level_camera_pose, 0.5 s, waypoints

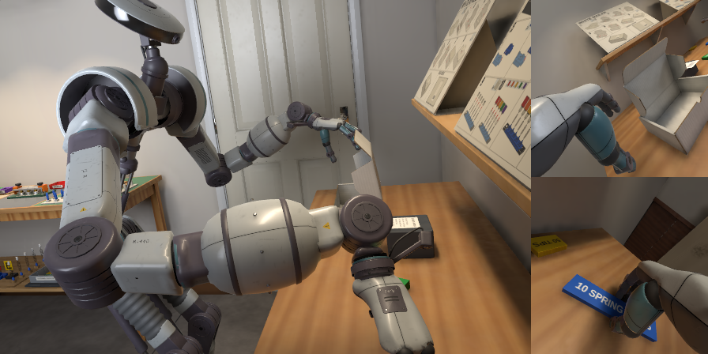R 149 473 536, 1 100 -2, 1 -2 -100, 39, tips 22 27 153, 30 86 154, 6 87 154. L 260 317 1597, 33 91 -26, -72 42 56, 99, tips 21 2 153, 30 -117 155, 6 -118 155. Base. Camera 495, -3 23 97, 99 13 0
R537618384501600498501498400039t500500500i500500500m500500500 L565579649533591474428542556099t500500500i500500500m500500500 B500500500

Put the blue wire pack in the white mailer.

R536606385501600498501498400024t501509498i500493498m500497499
